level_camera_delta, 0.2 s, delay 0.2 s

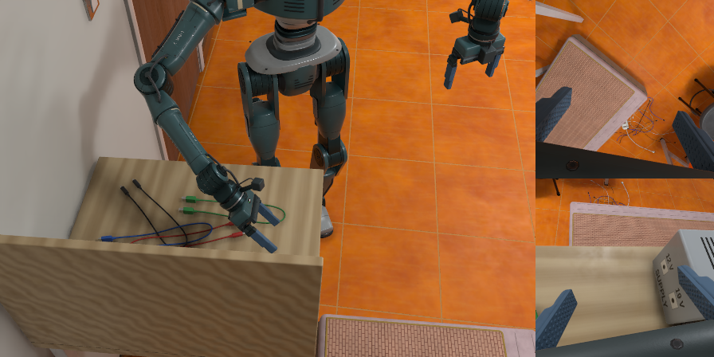R -17 1239 847, 68 66 -31, -6 -37 -93, 110. L 480 1004 1150, 0 100 0, 93 0 36, 110. Base. Camera 2162, -2 77 64, 100 2 0

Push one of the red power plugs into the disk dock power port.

R410499527523482528500 L500500500 B500500500
